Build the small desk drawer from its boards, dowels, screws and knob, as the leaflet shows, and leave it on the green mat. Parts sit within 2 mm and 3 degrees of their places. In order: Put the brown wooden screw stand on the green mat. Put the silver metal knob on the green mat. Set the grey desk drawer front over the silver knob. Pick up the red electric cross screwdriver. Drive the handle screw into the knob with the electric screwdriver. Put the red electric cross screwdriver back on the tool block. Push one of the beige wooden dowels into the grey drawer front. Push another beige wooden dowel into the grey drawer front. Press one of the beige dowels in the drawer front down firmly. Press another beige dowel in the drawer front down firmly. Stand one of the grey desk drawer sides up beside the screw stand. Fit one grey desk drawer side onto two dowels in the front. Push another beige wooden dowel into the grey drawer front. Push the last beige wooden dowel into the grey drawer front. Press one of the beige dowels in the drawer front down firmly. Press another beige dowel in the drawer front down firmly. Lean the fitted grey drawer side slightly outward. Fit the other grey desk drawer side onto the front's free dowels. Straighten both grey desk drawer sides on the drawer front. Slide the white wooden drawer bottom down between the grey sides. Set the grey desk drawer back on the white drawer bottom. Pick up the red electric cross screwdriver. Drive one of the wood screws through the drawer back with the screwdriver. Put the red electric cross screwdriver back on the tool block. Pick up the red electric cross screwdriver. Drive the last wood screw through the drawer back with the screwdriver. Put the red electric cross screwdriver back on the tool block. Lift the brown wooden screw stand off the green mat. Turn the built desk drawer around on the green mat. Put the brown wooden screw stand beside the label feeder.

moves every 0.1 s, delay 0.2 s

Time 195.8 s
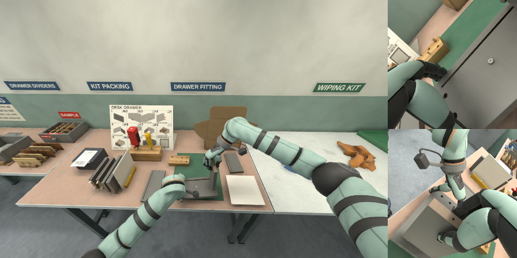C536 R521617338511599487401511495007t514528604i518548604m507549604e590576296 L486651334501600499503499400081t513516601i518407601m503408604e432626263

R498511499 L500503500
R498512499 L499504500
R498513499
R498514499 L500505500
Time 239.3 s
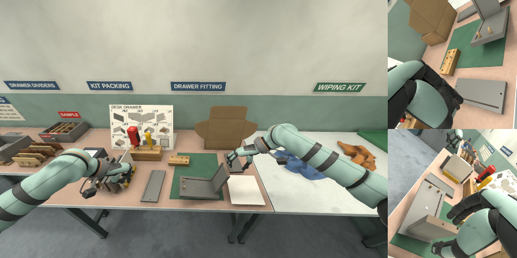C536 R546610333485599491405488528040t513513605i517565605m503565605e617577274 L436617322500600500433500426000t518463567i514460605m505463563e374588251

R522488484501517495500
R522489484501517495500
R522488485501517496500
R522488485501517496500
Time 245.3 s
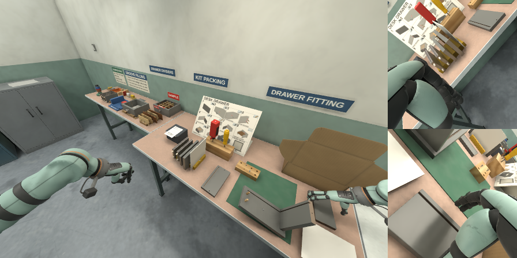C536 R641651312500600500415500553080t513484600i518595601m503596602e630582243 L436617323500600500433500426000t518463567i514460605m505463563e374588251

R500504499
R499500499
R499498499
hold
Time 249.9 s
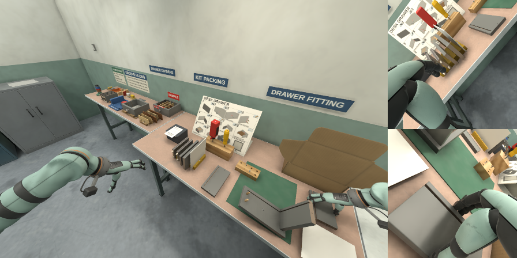C536 R640654313500600500416500554074t513493604i518580606m504581605e629584244 L438614324503600502431503428081t513527593i518398596m503394595e374588252

R461473516496507508500 L533467514506513489500t500496502i500511505m500512506
R459476517496508508500 L533467514507514488500t500495502i500512503m500512503e519508529
R459476517496508508500 L533466514507514488500t500494503i500510501m500512501e521509530
R459476517496508509500 L534466514507513489500t500492504i500510501m500511501e523506531
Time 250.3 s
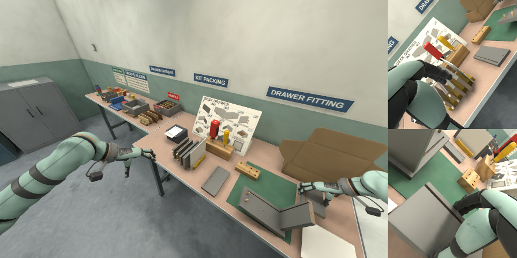C536 R626643319490599495421496562074t513493604i518580606m504580605e631577243 L453601330518598508420519443081t513518599i518413605m503409605e379589263

R459476517496508509500 L534466514507513489500t500492503i500512500m500513500e526504531
R459476517497508508500 L533466513507513489500t500489502i500512500m500512500
R459477517496508508500 L533467513507513489500t500490501i500509500m500512500
R459476517496508508500 L534467514507513489500t500490500m500505500
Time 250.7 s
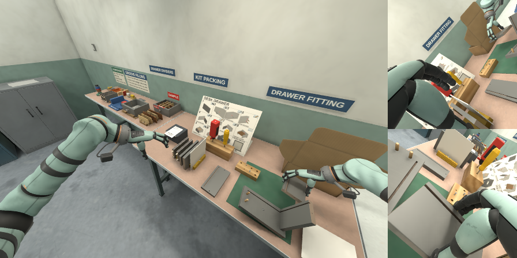C536 R607633327478597491431491571074t513493604i518580606m504580605e631574246 L469586337536592512415538463070t513509604i518427606m503425605e389591276

R459476517496508508500t503551496m500479498 L533466515507513488500t500488500m500504500
R459476516497508509500 L532467514506513489500t500487500i500501500
R458477514497507509500e495496516 L528473511506511491500t500496501i500503500m500503500
R457477513496508508500 L522478508505508493500t500498500i500501500m500501500
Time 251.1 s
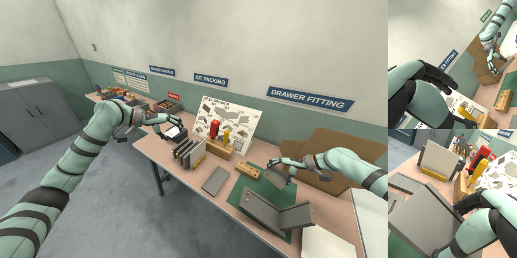C536 R589624335465593488441488580074t513493604i518580606m504580605e630572251 L484571343554584511418555485049t513495604i518434606m503433605e403589289

R457476510496508508500 L510487503503504496500t500499500
R456476507497508508500 L501495499501501498500t500493499i500503499m500501499
R455476505497508508500 L498498498t500498500i500499500m500499500
R456477505496508508500 Lt500498500m500499500
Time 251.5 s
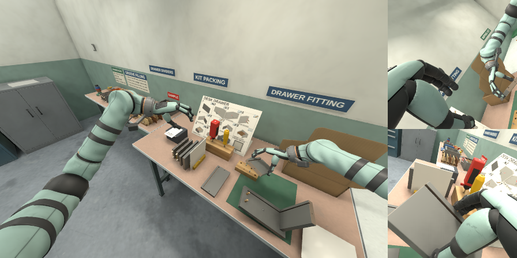C536 R570614340452587487453487587074t513493604i518580606m504580605e628570257 L493564346561579509421562497043t513490605i518435606m503435605e413587296

R456478505496508508500
R456478505496508508500
R456477505496508508500
R456477505496508508500 L499499499
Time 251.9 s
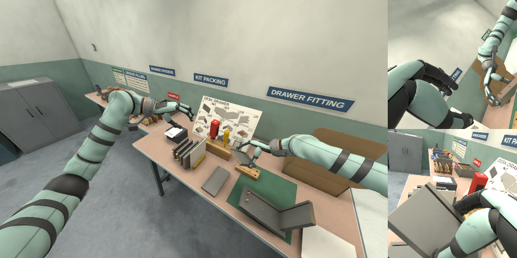C536 R550605343441580489466487593074t513493604i518580606m504580605e625567264 L493564346562578509422562497041t513487604i518435606m503434605e413587297

R456477505496508508500
R456477504496508508500
R456477504496508508500
R457478504496508508500
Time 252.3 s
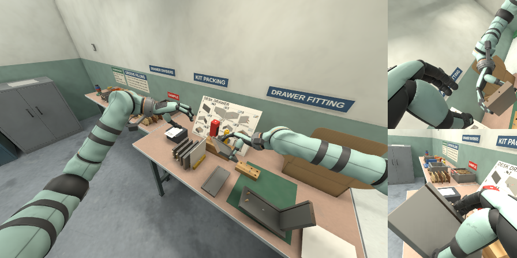C536 R531595346431572492478490597074t513493604i518580606m504580605e620563274 L493564346562578509422562497041t513487604i518434606m503434605e413587296

R464481504497507507500
R473485503497506506500
R485490501t503550497i499466497
hold
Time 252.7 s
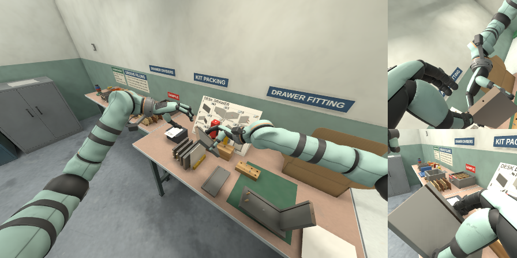C536 R514587349423564496490494599074t513493604i518580606m504580605e611564284 L493564346562578509422562497041t513487604i518434606m503434605e413587296

hold
R501499498
hold
B500500493
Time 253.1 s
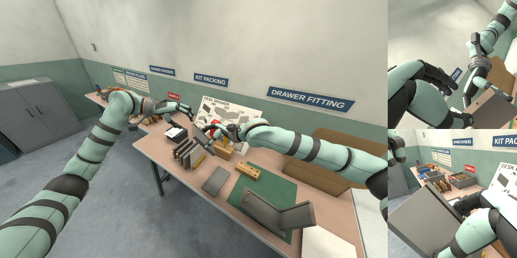C536 R511585349422562497492495600074t513493604i518580606m504580605e609565286 L493564346562578509422562497041t513487604i518434606m503434605e413587296

B500500481
B500500468
B500500456
B500499445
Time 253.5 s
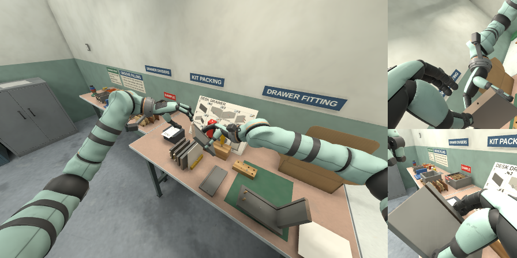C536 R511585349422562497492495600074t513493604i518579606m504580605e608565287 L493564346562578509422562497041t513487604i518434606m503434605e413587295

B501499437
B501500431
B500500427
B500499426
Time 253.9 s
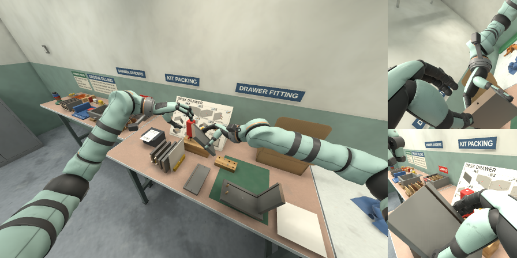C536 R511585349422562497492495600074t513493604i518579606m504580605e607565288 L493564346562578509422562497041t513487604i518434606m503434605e411587294

B500499428
B500500432
B500500438
B501499446
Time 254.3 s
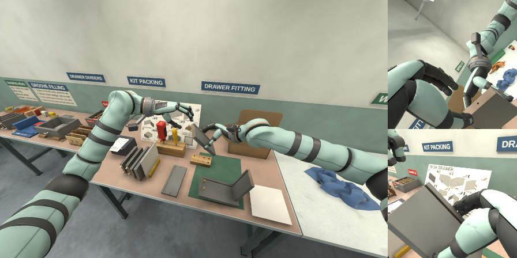C536 R511585349422562497492495600074t513493604i518579606m504580605e607565288 L493564346562578509422562497041t513487604i518434606m503434605e411587294

B501499457
B500500469
B500500482
hold
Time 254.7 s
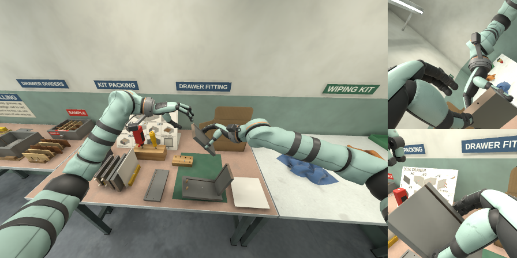C536 R511585349422562497492495600074t513493604i518579606m504580605e608565287 L493564346562578509422562497041t513487604i518434606m503434605e412587295

hold
hold
hold
hold
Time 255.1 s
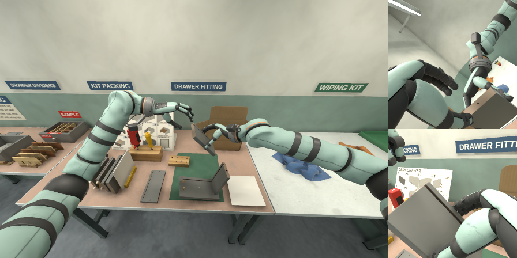C536 R511585349422562497492495600074t513493604i518579606m504580605e609565286 L493564346562578509422562497041t513487604i518434606m503434605e413587296

L508506498
L515515499500500501500
L521524500
Rt503549498 L524529501501501501500
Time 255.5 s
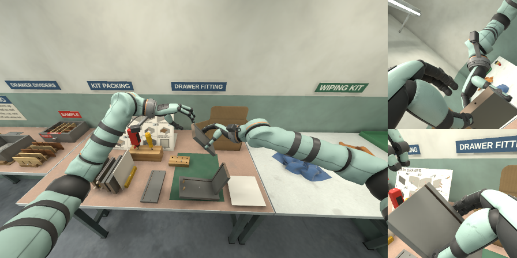C536 R511585349422562497492495600074t513493604i518579606m504580605e609565286 L495567346561578509422562497041t513487604i518434606m503434605e414588296

L520524501
L512514500
L505506499
hold
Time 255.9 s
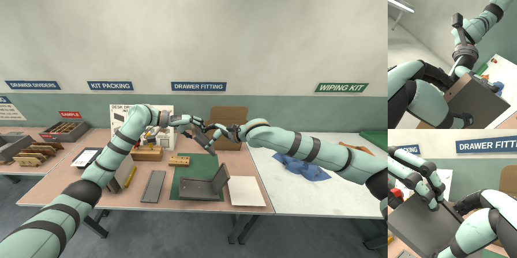C536 R511585349422562497492495600074t513492604i518579606m504579605e609565285 L504578347561579509421561498041t513487604i518434606m503434605e420593295

hold
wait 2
L500498499t500495500i500506500m500505500
L501498499
Lt500495500i500506500
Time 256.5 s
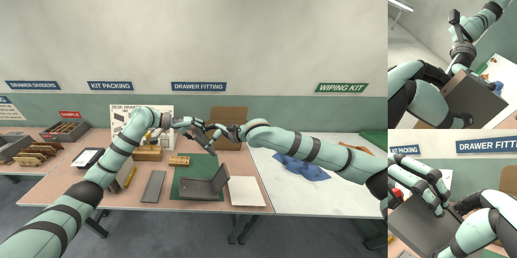C536 R511585349422562497492495600074t513492604i518579606m504579605e609565286 L505579347561579509421561498040t513487604i518435606m503434605e422594295

L500498498t500496500i500506500m500504500
Lt500496500i500506500m500504500
Lt500496500i500506500m500504500
Lt500496500i500506500m500504500
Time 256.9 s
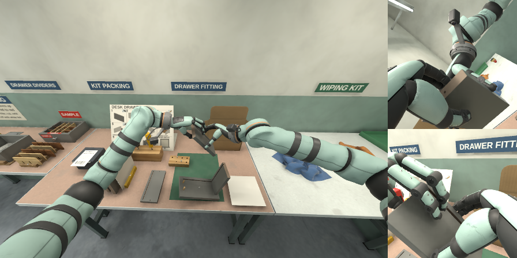C536 R511585349422562497492495600074t513492604i518579606m504579605e609565286 L505579347560579509421561498027t513481604i518443606m503440605e422594295

Lt500496500i500506500m500504500
Lt500495500i500507499m500504500
Li500507499m500504500
Li500504500m500504500
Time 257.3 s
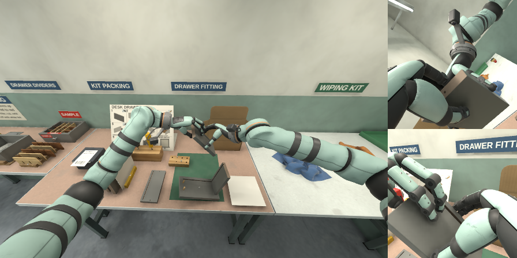C536 R511585349422562497492495600074t513492604i518579606m504579605e609565286 L505579347560579509421561498017t513477605i518450606m503445605e422594295

Lt499500500i500501500m500504501
Li500500499m500505500
L499498498m500505500
Lm500506499
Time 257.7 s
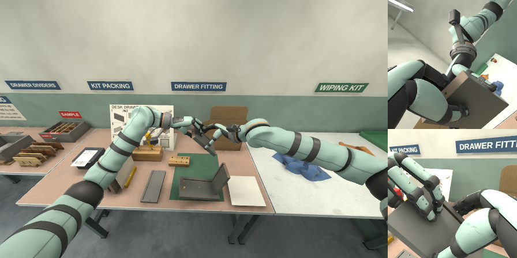C536 R511585349422562497492495600074t513492604i518579606m504579605e609565286 L505579347561579509421561498013t513476605i518452606m503450606e422594295

Lt500494499i500503499m500501499
Lt501489497i500506498m500501498
Lt501485496i499508498m500503498
Li499509497m501505498
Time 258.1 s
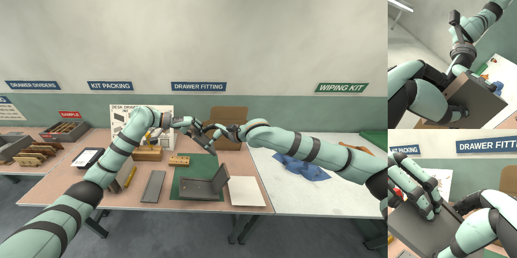C536 R511585349422562497492495600074t513492604i518579606m504579605e609565286 L505578347561579509421561498011t512476605i518452605m503452606e422594295

hold
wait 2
Rt501525503i499483500m500490500
Rt499500500i500499500m500499500
Rt500499500i500501500m500501500
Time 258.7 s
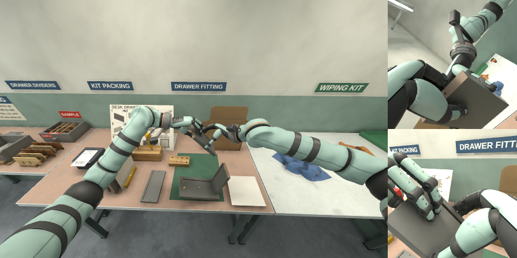C536 R511585349422562497492495600074t513492604i518579606m504579605e609565286 L505578347561579509421561498010t512474605i518453605m504452605e422594295

Rt500499500i500502500m500502500
Rt500499500i500502501m500502500
Ri500502500m500502500
Rt500493496i500509497m500511498
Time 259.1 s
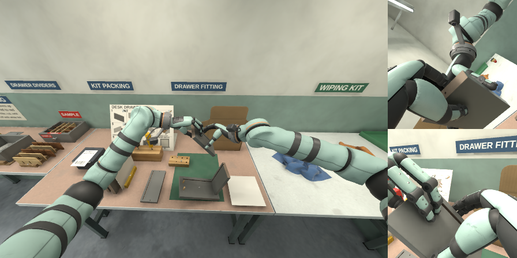C536 R511585349422562497492495600080t513489603i518582606m504582606e609565286 L505578347561579509421561498010t512474605i518453605m504452606e422594295

Rt498490494i500514494m500515495
Rt500493496
Rt500498498
Rt501500500
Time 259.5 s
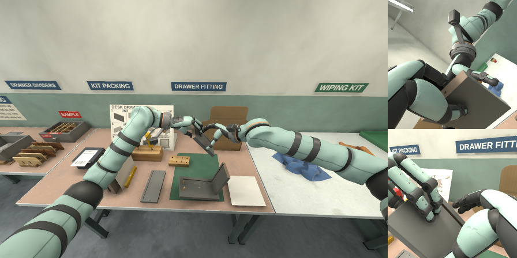C536 R511585349422562497492495600080t512482599i518593602m504594603e609565286 L505579347560579509421561498010t512474605i518453605m504452606e422594295

Rt501501500m500501500
hold
hold
Rt499500500
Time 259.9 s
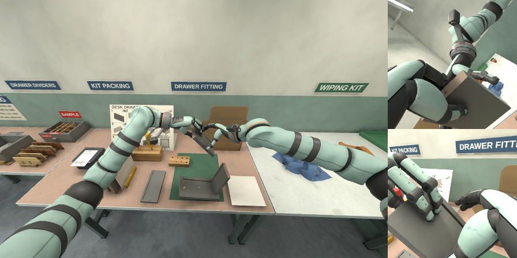C536 R511585349422562497492495600080t514482599i518597600m504598601e609565286 L505578347560579509421561498010t512474605i518453605m504452606e422594295

Lt502487496
R503496499
R508492499
R513488499
R516485499
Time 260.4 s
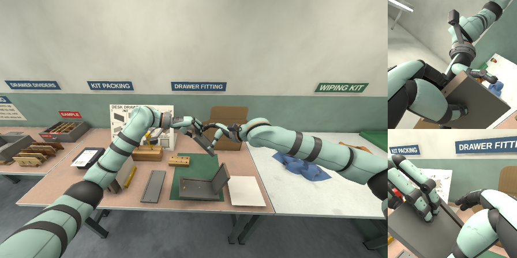C536 R512585349422562497492495600080t513482599i518597600m504598601e609564285 L505578347560579509421561498010t513474605i518453605m504452606e422594295

R512487499
R505493499
R501498499
hold
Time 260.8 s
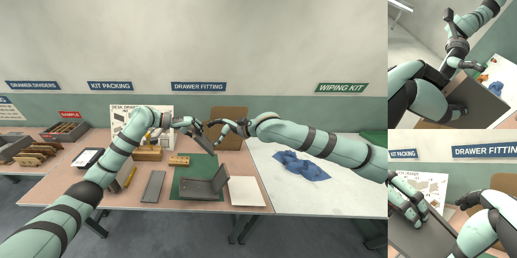C536 R518580349422562497492495600080t513482599i518597600m504598601e613560283 L505578347560579509421561498010t513474605i518453605m504452606e421594295

hold
R501502498502497499500t500504503i499493504m500494503 L496502496500500504500
R503505496505493498500t500510505i499488505m500488504 L492506493499501509500
R505507495508489497500t500510505i500485504m500488504 L488509490498502513500
R506509495509487496500t500510503i500488502m500490502 L485511488498502515500
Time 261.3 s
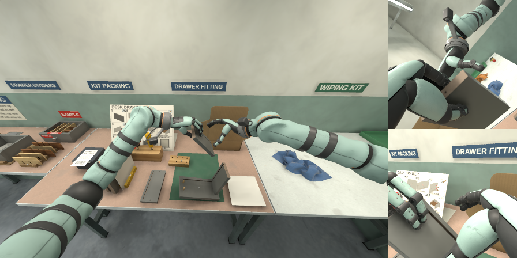C536 R518581349422563496490494599080t513482599i518596601m504596602e613560282 L504579347559581509419559498010t513474605i518453605m504452606e421594295

R507511495510487495500t500510502i500491501m500490501 L483512488498502517500
R507511495510486495500t500508501i500490500m500488500 L483513488498503517500
R506511495510486496500t500505500i500488500m500488500 L484513488498503517500
R506511495510486496500t500508500i500490500m500488500 L484513488498502518500
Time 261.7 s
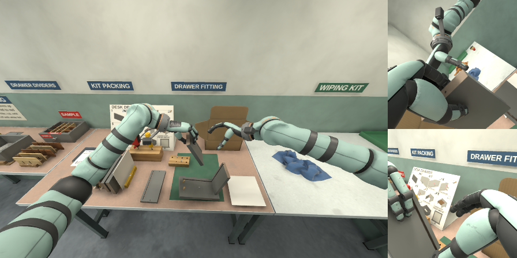C536 R521585347427568491471482594073t512495604i518579605m504582605e615563280 L497585342539592505408539499010t513474605i518453605m504452606e414588296

R507510494510486495500t500510500i500495500m500495500 L484513487498502518500
R507510494510485495500t500510500i500497500m500495500 L485513488499502517500
R507511494510486496500t500502500i500497500m500498500 L488510490499502513500
R506511494510486496500t501516498i500487497m500492498 L491507493499502509500
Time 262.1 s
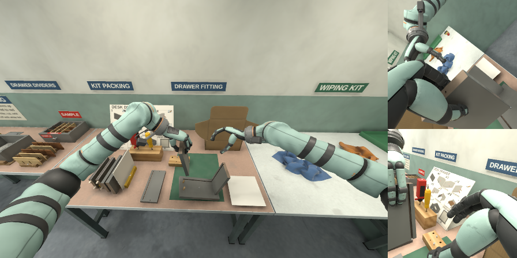C536 R525591345435574486451472582050t513505605i518567606m504568605e614571279 L490592337514599502401514501010t513474605i518453605m504452606e409581297

R507511495510486495500t500502500i500500499m500499500 L495503496499501505500
R506510495510486495500t500504499i500501500m500499500 L498499498
R506511494510486495500t500497500i500507501m500503501
R507510494510486496500i500503501
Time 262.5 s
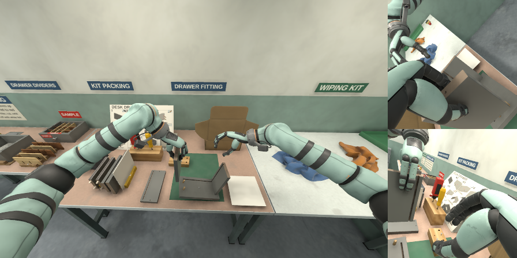C536 R528596343443581485433464565032t513516604i518559604m504563604e613578278 L485596334499600501400499504010t513474605i518453605m504452606e407577298

R507510494510486496500m500501500
R506511494510486495500
R506511494510486495500
R507510495509486495500
